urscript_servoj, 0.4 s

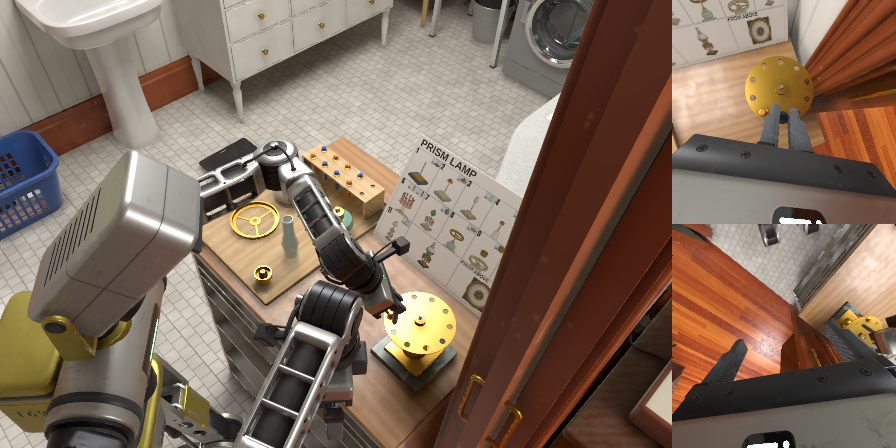R joints 133 30 -102 96 -52 97 -117, 389 -110 398, 0 0 -100, 0 100 0, 110. L joints 92 35 -85 106 -118 90 79, 526 132 242, 52 9 -85, 17 -99 0, 13. Torso joints 446. Base. Camera 378 -453 1151, 3 66 -75, 100 -5 0
servoj([2.3245, 0.5323, -1.7849, 1.6675, -0.9153, 1.6984, -2.0336]) # right
rq_move(0) # right
servoj([1.6088, 0.6155, -1.4848, 1.8504, -2.0631, 1.5670, 1.3779]) # left
rq_move(226) # left
set_torso([0.446])
set_base([0.000, 0.000, 0.0000])

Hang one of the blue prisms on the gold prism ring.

servoj([1.5889, 0.5989, -1.4953, 1.8469, -2.0852, 1.5549, 1.3964]) # left
rq_move(248) # left
set_base([0.000, 0.000, 0.0001])
